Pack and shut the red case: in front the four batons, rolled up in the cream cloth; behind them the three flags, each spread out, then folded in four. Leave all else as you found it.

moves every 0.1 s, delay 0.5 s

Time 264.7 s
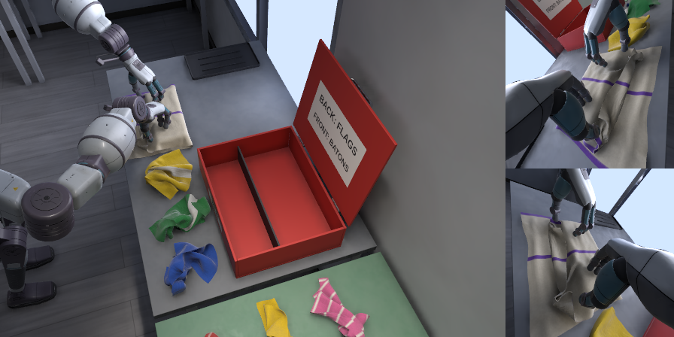C551 R412799535500600500544500590060t521518653i530598655m506598655e375730401 L395798583501600500410501544060t521483653i529401654m506402654e282696646

R512500504 L511501504
R510501504 L510501503i501500500
R508500503 L508501503
R505500502 L506501502i500499500
R504500501m500501500 L504501502
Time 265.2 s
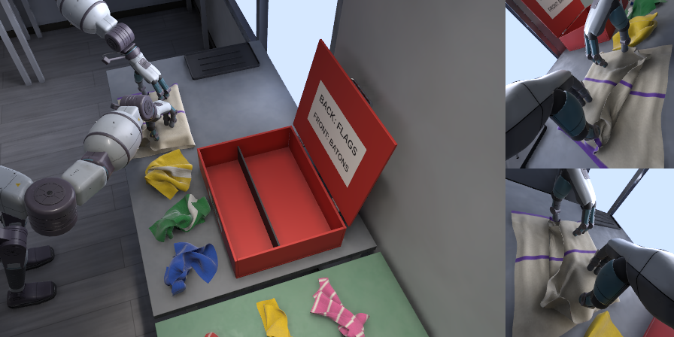C551 R418799537500600500544499590060t521518653i530598655m506598655e376729404 L401798585501600500410501544060t521483653i530402654m506402655e286697644

R504500501 L503501502
L502501501m500500499
hold
Lm500499500
hold
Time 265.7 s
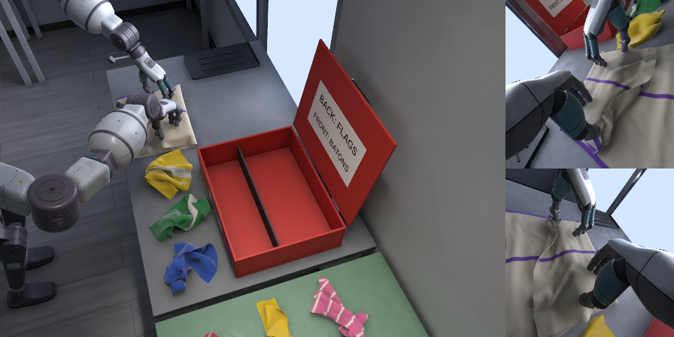C551 R421799538500600501544499590060t521518653i530598655m506598655e377730406 L404798586501600500410501544060t521483653i530402654m506402655e288698643

hold
hold
R502501501 L504498500502500506500
R504501501 L507496500505500511500
R505501502 L510495499507500514500
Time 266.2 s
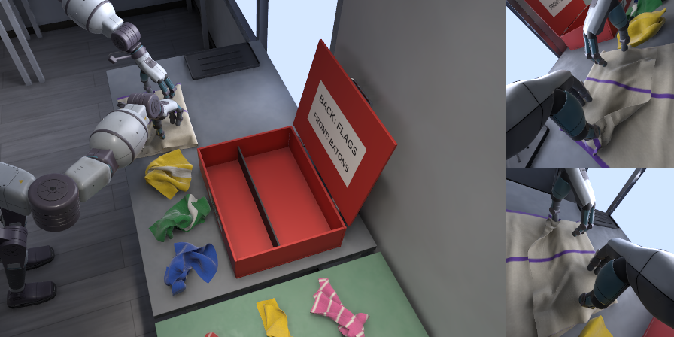C551 R422799538500600501544499590061t521517653i530598655m506599655e377730406 L405799586501600500410501544060t521483653i530402654m506402654e288698643

R506501501 L510496499507500513500
R507500502 L510497501505500509500e521491484
R509500503 L510499503502500504500
R510501505 L510500504
R511501505 L510501504
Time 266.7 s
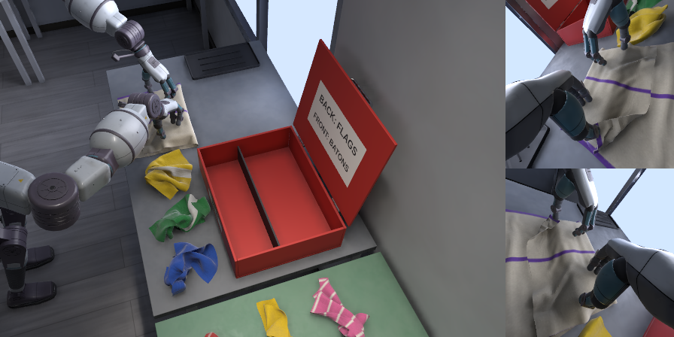C551 R423799539500600501544499590061t521517653i530598655m506599655e377730407 L406797587489599505411488544060t521483653i530402654m506402654e295696639

R511500504 L511500504
R511500503 L511501504
R511500503e502497506 L510501503
R511500504 L510501504
R511500504 L511501504
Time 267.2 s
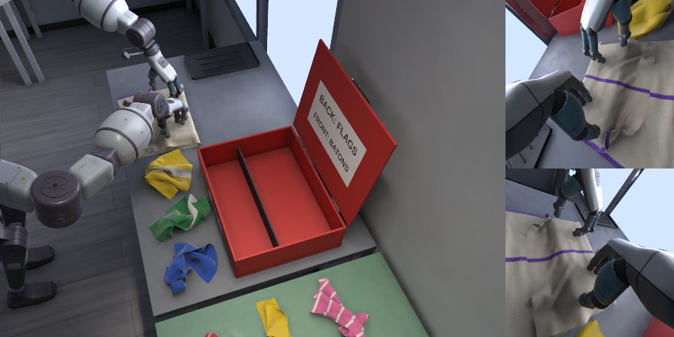C551 R427799540500600500544500590061t521517653i530598655m506599655e378730410 L411796588482598509412479543060t521483653i530402654m506401654e302695634

R510501504 L511501504
R511501503 L511501504
R511500504 L510501504i500500501e507500494
R511500504 L510501503
R510500504 L511501503
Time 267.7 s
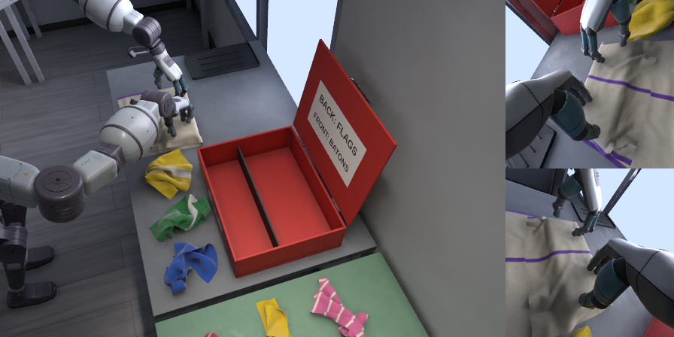C551 R433799542500600501544499590061t521517653i530598655m506599655e379730414 L416796590482598509412480543060t521483653i530402654m506401654e305698632

R511501503 L511501504
R510501504t500501500 L511500504
R509501503 L508500503i500500499
R506501503 L506500502
R505500501 L505501502
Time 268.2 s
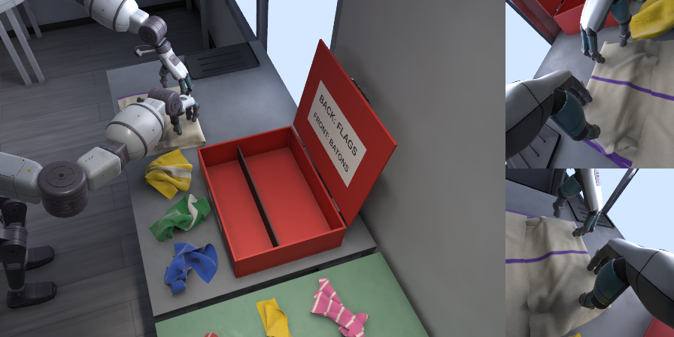C551 R438799544500600500544500590061t521517653i530598655m506599655e379730418 L422797591482598509412479543060t521483653i530402655m506402654e308699629

R504500501 L505501501
R503500501
hold
hold
hold
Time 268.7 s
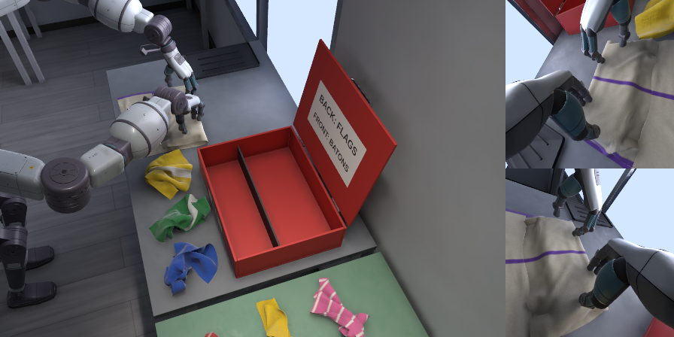C551 R442799545500600500544500590060t522518653i530598655m506599655e380731421 L426796593482598509412480543060t521483653i530402654m506402654e310701627

Li500499501m499500501
hold
hold
hold
R501501501 L501503500497500495500m500499500
